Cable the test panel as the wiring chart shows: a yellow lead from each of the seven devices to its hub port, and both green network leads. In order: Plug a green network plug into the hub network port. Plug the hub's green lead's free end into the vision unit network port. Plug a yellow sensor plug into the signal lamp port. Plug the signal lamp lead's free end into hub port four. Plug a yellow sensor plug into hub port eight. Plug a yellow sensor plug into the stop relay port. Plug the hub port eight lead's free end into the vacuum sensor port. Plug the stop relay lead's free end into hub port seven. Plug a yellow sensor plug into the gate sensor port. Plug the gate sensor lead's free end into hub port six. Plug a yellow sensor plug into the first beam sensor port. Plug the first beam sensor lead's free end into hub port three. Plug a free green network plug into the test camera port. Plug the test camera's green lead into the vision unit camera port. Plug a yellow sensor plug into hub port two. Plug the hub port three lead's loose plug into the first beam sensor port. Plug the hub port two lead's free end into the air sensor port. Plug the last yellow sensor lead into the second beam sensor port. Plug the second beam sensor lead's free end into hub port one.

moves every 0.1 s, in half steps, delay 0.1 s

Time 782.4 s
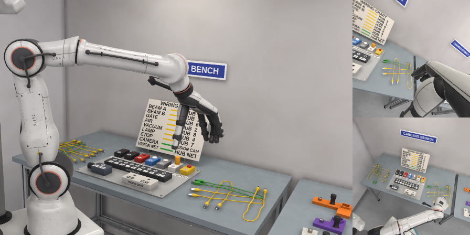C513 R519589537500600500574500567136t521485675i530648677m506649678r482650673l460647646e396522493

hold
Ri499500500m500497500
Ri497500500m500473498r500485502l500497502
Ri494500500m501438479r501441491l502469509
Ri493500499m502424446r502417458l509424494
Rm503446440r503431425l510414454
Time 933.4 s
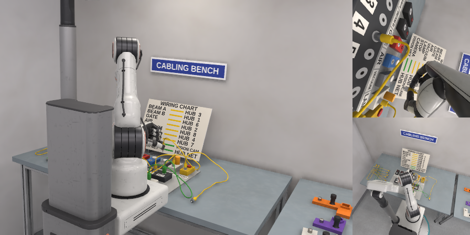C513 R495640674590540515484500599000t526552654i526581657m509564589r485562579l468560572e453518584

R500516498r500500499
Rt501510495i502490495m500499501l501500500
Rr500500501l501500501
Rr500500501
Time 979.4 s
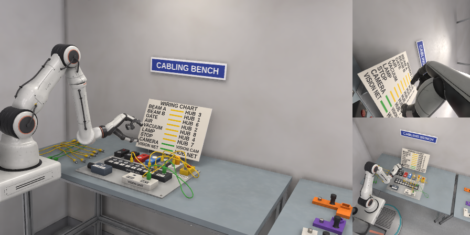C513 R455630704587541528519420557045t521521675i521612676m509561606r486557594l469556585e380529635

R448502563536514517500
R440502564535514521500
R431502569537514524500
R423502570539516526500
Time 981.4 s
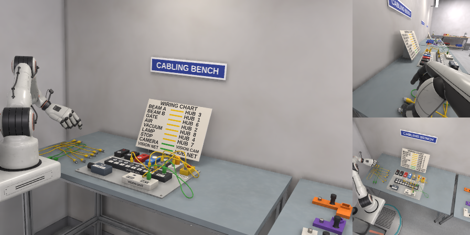C513 R351644763532583546588491454045t521521675i521612676m509561606r486557594l469556585e325546657

R464540509500502516500
R487538506
R501532506
R506524503
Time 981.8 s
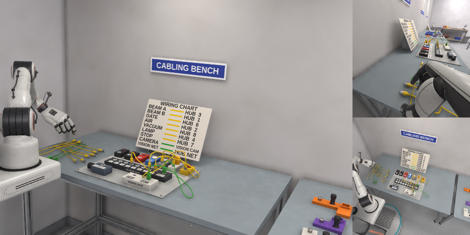C513 R343653765525586545588499452045t521521675i521612676m509561606r486557594l469556585e323552660

R506516499
hold
R502500498
hold
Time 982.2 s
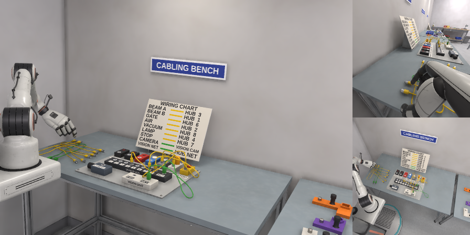C513 R344656766525586545588499453045t521521675i521612676m509561606r486557594l469556585e323555661

hold
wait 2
R503496496
R503494494
hold
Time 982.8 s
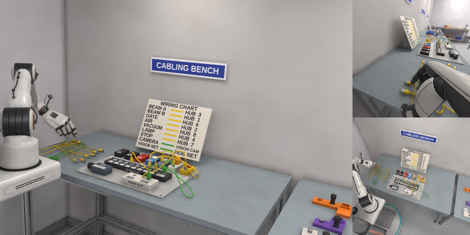C513 R344656766524586545588500453045t521521675i521612676m509561606r486557594l469556585e323554661

hold
hold
R503506505
R507516509502498502500
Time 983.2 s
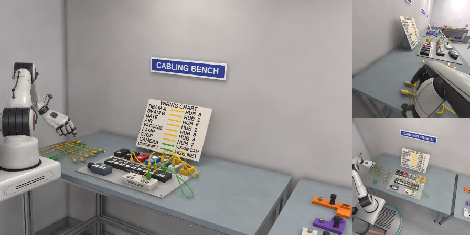C513 R344656766524586545588500453045t521521675i521612676m509561606r486557594l469556585e323554661

R508526515
R508528517
R502528512500498500500
R499522506
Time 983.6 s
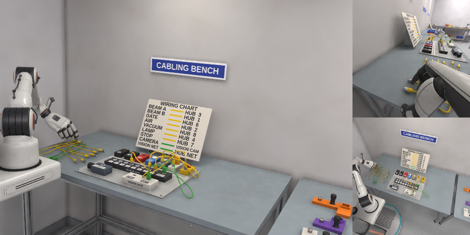C513 R346662769523586545589500454045t521521675i521612676m509561606r486557594l469556585e323559663

R493512503
R485506504
R481500507
R481498507
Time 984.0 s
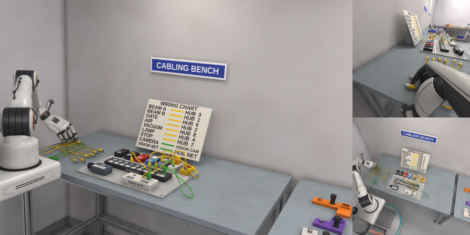C513 R343665771523586546589500454045t521521675i521612676m509561606r486557594l469556585e322563665

R485498506
R487498504
hold
hold
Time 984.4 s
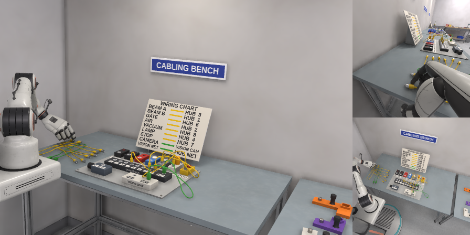C513 R340665773523586546589500454045t521521675i521612676m509561606r486557594l469556585e321567665

hold
hold
hold
R503492496t500501499i500497495
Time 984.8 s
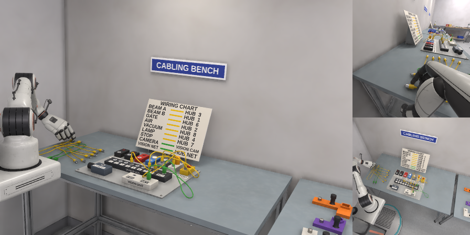C513 R340665773523586546589500454045t521521675i521612676m509561606r486557594l469556585e321567665

R503484496t500505493i501492485
R505480495t501510484i502489481
R507478493500498500500t501508482i502490486
R509484491t501503490i502490494
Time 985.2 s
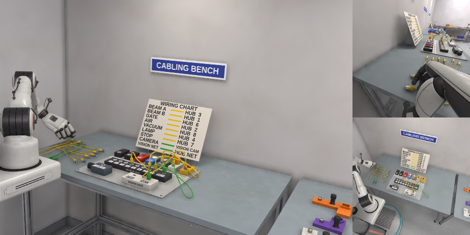C513 R341663772523586546589500455030t522529664i523601659m509561606r486557594l469556585e321565665

R510494489500496500500t501505494i501494499
R510500489500496500500t502510497i501495500
R510500489500496500500i500497501
R510500487500496500500t501507499i500497500
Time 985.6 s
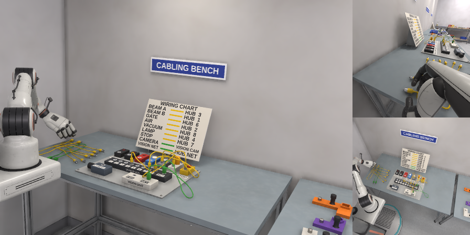C513 R342662771521586546590500457018t524538655i525593656m509561606r486557594l469556585e322560663

R510500487500494500500t499497499i500497499m500500499l501500499
R508502487500494500500t500498499i501495498m500500496r500500497l501500497
R508502489t500501500i500499500m500501500r500500501l501500500
R508502489500496500500t500502500i500499500r500500501
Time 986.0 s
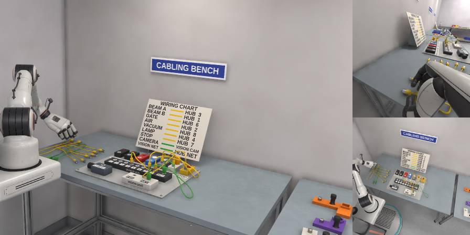C513 R344663769520586547592500461015t524538654i525588655m509561603r486557592l470556583e323556662

R508502489500496500500t500505500i500498500m500500499r500501499l500500499
R507498491500496500500t500502501i500501501m500500501r500500501l500500501
Rr500500501
R503498496
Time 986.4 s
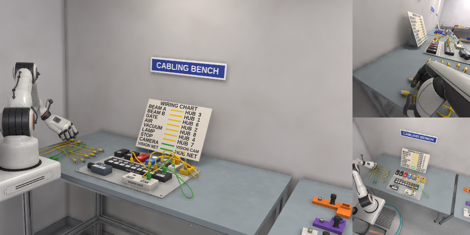C513 R346663767518586548593500464011t524543654i525589656m509562604r486557593l470556584e324554661

hold
hold
hold
R504504503
R505512509502498498500
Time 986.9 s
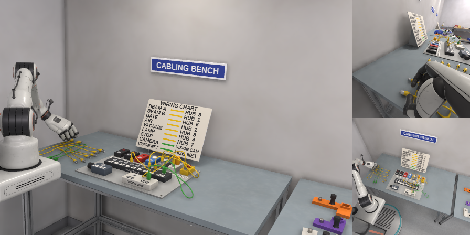C513 R346663767518586548593500464012t524542655i525590657m509562605r486557594l470556585e324553661

R508520513
R508522513502498500500
R507522507
R504518503
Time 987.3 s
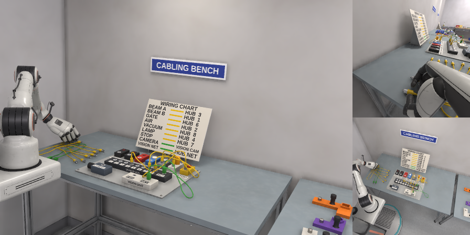C513 R347668770518586548594500465012t524542655i525590657m509562605r486557594l470556585e325558663

R500512498
R501508496500500500500
hold
hold
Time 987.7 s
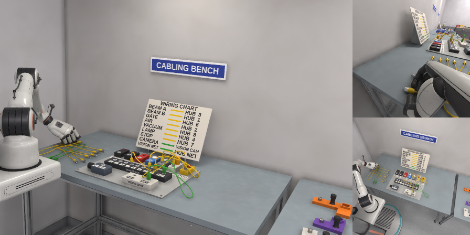C513 R347671771518586549594500465012t524542655i525590657m509562605r486557594l470556585e324560664

Rt500501500i500498500
Rt500505500i500495500
Ri500495500
Ri501495500
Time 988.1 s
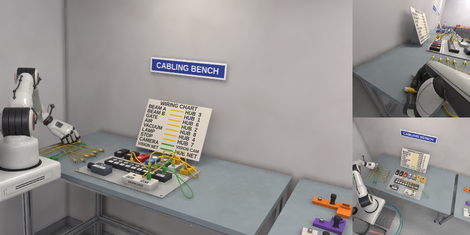C513 R347671771518586548594500465008t525545655i525587657m509562605r486557594l470556585e324560664

Rt500503500i501495500
Ri500495500
Rt499503500i500495500
Rt499500499i500498499
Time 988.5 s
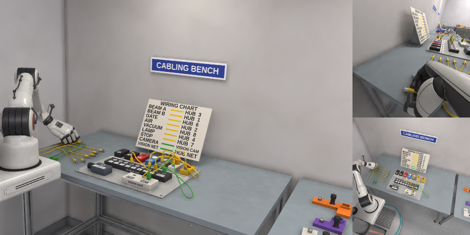C513 R347671771518586548594500465003t525548655i526582657m509562605r486557594l470556585e324560664

Rt500503498i501496498m500500498r500500498l500500498
Rt500505498i501494497m500499495r500500496l501500496
R500500498t500506498i501494497r500500496
Rm500500495r500500496l501501496
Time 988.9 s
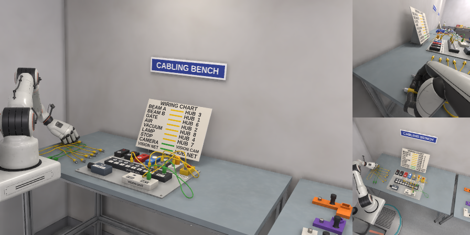C513 R347671771518586548594500465001t525548654i526580656m509561602r486557591l470556582e325560664

Rt500506498m500500495r500500496l501501496
Ri501494497r500500496
Rm500500496r500501496l500501497
Rm500500496r500501496l500501497
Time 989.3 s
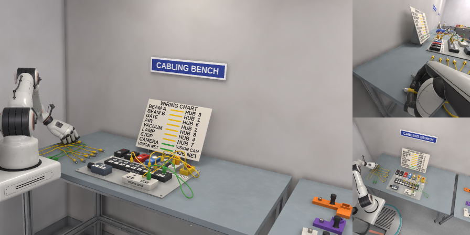C513 R347671771518586548594500465001t525549654i526580656m509561596r486557586l470557578e324560664

hold
R502498498t501509497i502491496m500501497r499501497l500501497
R502496498t501517492i503484491m500502498r499502498l500501499
R502490498t502523489i504479487l500501499
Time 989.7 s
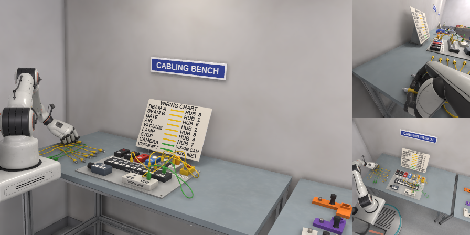C513 R347671771518586548594500465001t525549654i526580656m509562592r486558582l470558574e325560664

R500476498t502520490i504482489m500501498r500502498l500501499
R503462496t502516493i503485492m500501497r500501497l500501497
R507448491498498498500t502511495i502489494m500501497r500501497
R518436487497494495500t501510496i502490495r499502498
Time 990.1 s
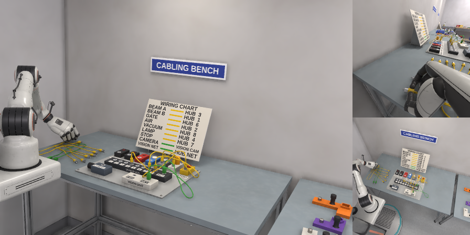C513 R348666770518586548594500465000t524550654i526579656m509564589r486560580l469560572e325557663

R531426478493490491500t502512495i503488494
R547424467490486484500t502515493i503486492m500500501l500500501
R563430455487482480500t503517492i503483491
R577436447483478477500t502519490i502481489
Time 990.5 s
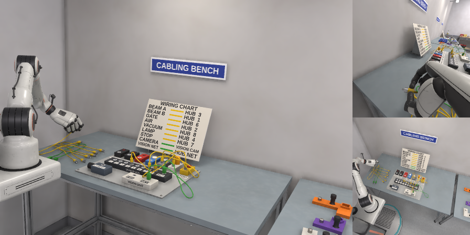C513 R356651765521587545596490475001t525550654i528579657m509564588r485562579l468560572e328545657

R588444440478476472500t503522489i501480488
R590454436476476472500t504524487i499479486
R594464435472474470500i502479487
R595470433470474469500
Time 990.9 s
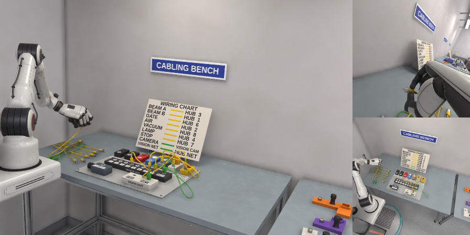C513 R375640752530589535595469497000t524550654i526579656m509564589r485562579l468560572e336531647

R595476433468474471500
R597478433466474471500
R599480434464474470500
R595480433464474472500
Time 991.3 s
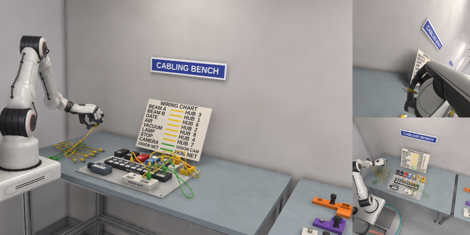C513 R397635736543588520584452527000t525550654i527579656m509564589r485562579l468560572e344522637

R595480433461474474500
R597480433459474474500
R597480433459474476500
R592482435459474478500
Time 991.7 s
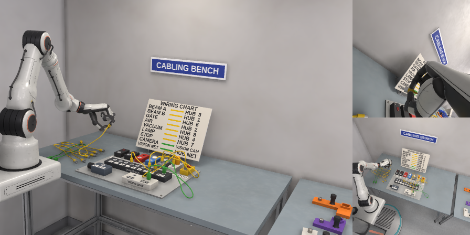C513 R418631722557582504565451558000t525550654i527579656m509564589r485562579l468560572e351516628

R592484437459474478500
R590488438459476478500
R590496438459476480500
R586504440458476482500
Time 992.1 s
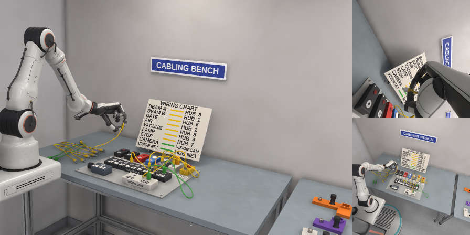C513 R439628707570571491544466583000t525550654i527579656m509564589r485562579l468560572e358513619

R583514442460476484500
R579524445462476486500
R568534453467480489500
R552540463477486491500
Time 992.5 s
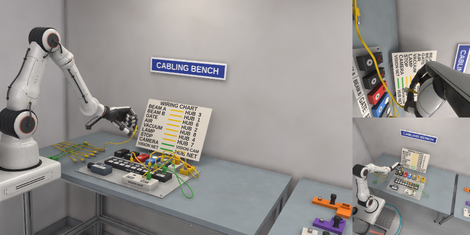C513 R457631695580558485525490596000t525550654i527579656m509564589r485562579l468560572e364512616

R534544475485490494500
R520548485490494497500
R509548493t503523488i504478487
R501548496498498500500t502519491i503482490m500500499l501500500
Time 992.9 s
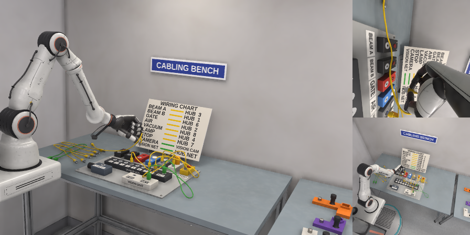C513 R464641690583553484519500598000t525550654i527579656m509564589r485562579l468560572e372516620

R498540498t502516493i503485492l501500499
R500530498t502514494i503487493
R500520498t502512495i501489494
R498512498l501500500
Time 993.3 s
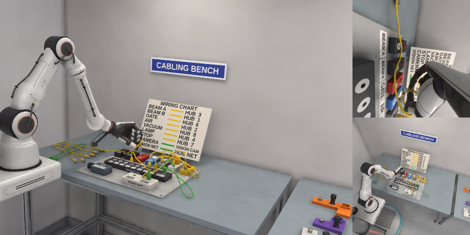C513 R464649690583553484518500598000t524550655i529579657m510564588r485562579l468560571e376521625

Rl501500501
hold
R500498498
hold
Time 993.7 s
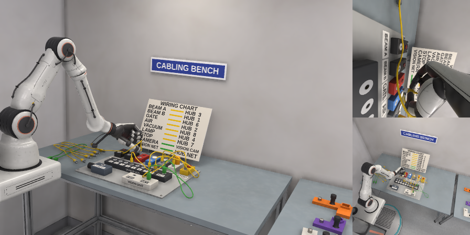C513 R464651690583553484518500598001t524550655i527579657m510564588r485562579l469560572e377522627

hold
hold
R498502498502500498500
R496508499505500497500
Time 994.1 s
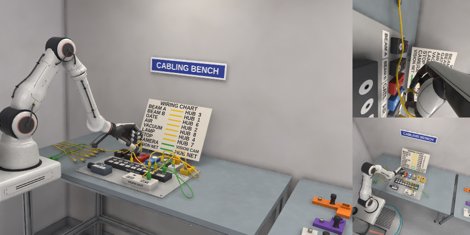C513 R464651690583553485518500598001t524550655i527579657m510564588r485562579l469560572e377522626

R496512499505500495500t502513494i502487494m500500501
R496514497507500493500
R496512497505500495500t502516493i502485492
R496510497t502514494i502487493
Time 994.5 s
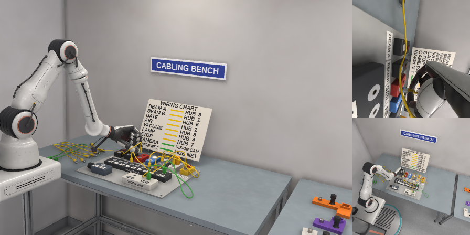C513 R464654690585551487518495598001t524550655i527579657m509564589r485562579l469560572e379524629

R498506498500500498500t502516493i503485492
R498508498t502515493m500500499
R500508498t502512495i502488494
R501508496t502513494i501487493
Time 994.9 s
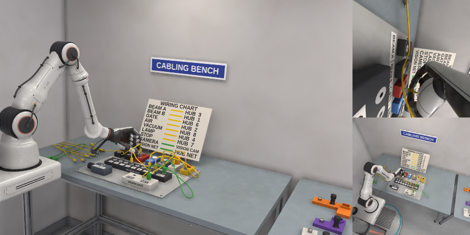C513 R464655690586550487518495598000t524550655i528579657m509564588r485562579l469560572e380526631

R501508496t502516493i501485491m500500501
R499510496t503518492i502483490
R500512498t504520490i504481488
R501514496t504522489i504479487
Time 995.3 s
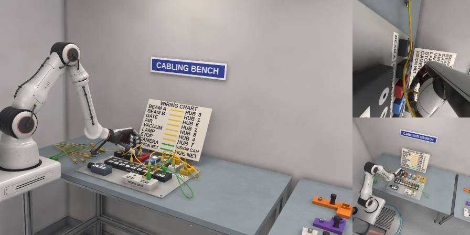C513 R463656690586549487518495598000t523550655i526579657m509564589r485562579l469560572e380527632

R501516496t505525487i505477485
R499518494
R501516494
R501512496i505477486
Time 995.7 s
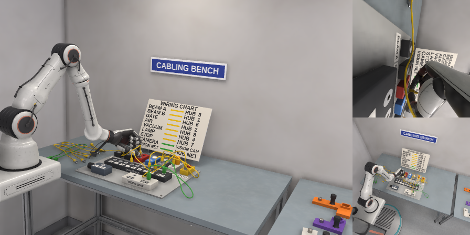C513 R463658690586549487518494598000t521550654i526579657m509564589r485562579l469560572e381528633

hold
hold
hold
hold
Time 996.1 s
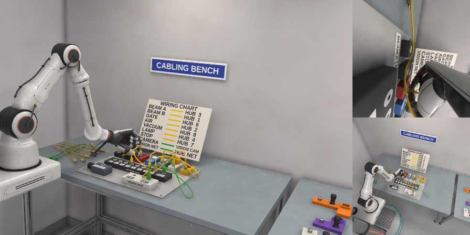C513 R463658690586549487518494598000t521550654i526579657m509564589r485562579l469560572e381528633

Rt506523489i505479487r500499501l501499501
Rt505513493i503489492m500498505r500498505l500500503
Rt504499499i500505498m499499508r501495507l502496507
Rt503491502i499512500m499499509r500497512l501498508
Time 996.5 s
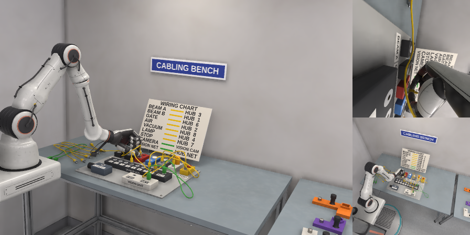C513 R463658690586550487518494598000t521550654i526579656m509563592r485560582l468559574e381528633

Rt503490502i497513501m500500509l501498505
Rt501491501m500500504r500500506l500499502
Rt500498499i499502500m500500503r500500503l500500502
Ri500499500m500500503l500500502
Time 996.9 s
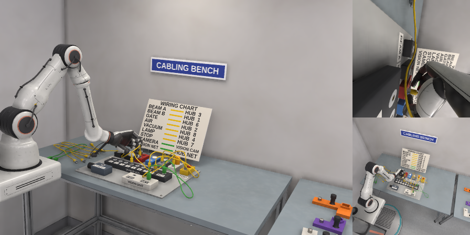C513 R464660690586550487518495598016t525541655i524593657m509563601r486557593l469556581e382529634

R500496498l501500502
Rm500500503l501500502
R498494498l501500502
R498494498l500499502
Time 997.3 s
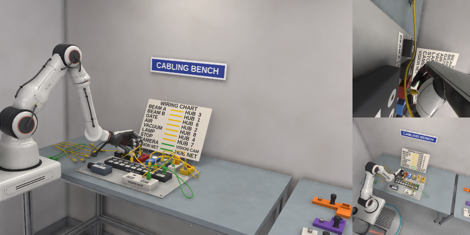C513 R464659690586550487518495598014t525541654i524592657m509562605r486557594l470556583e382529634

R498492498
R494492499
R488488500
R480482501l501500500
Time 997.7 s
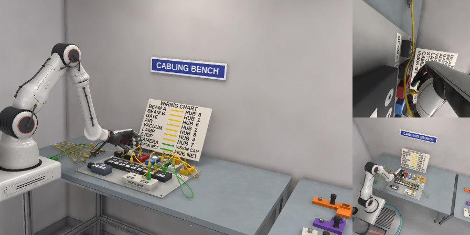C513 R463658690586550487518495598014t525542654i524592657m509562605r486557594l469555585e381528633

R476472500
R474458500
R477442503
R482426501
